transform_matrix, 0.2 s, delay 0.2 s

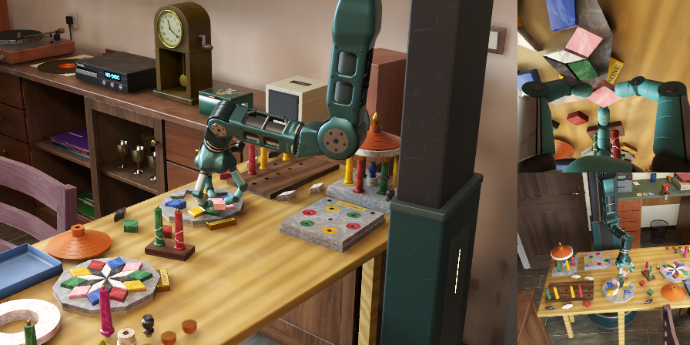R 409 16 897, -1 1 -100, -82 57 1, 35, tips 0 -26 136, 23 13 136, -22 13 136. Base. Camera -544 1320 1615, 50 -78 -37, -84 -54 0
matrix: -0.567 -0.824 -0.006 0.409 -0.824 0.567 0.008 0.016 -0.003 0.009 -1.000 0.897; gripper: 0.035; thumb: 0.000 -0.026 0.136; index: 0.023 0.013 0.136; middle: -0.022 0.013 0.136
base: 0.000 0.000 0.000

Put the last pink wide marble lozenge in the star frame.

matrix: -0.454 -0.891 0.001 0.503 -0.891 0.454 -0.004 -0.019 0.003 -0.003 -1.000 0.897; gripper: 0.021; thumb: 0.000 -0.022 0.133; index: 0.016 0.009 0.132; middle: -0.016 0.009 0.132
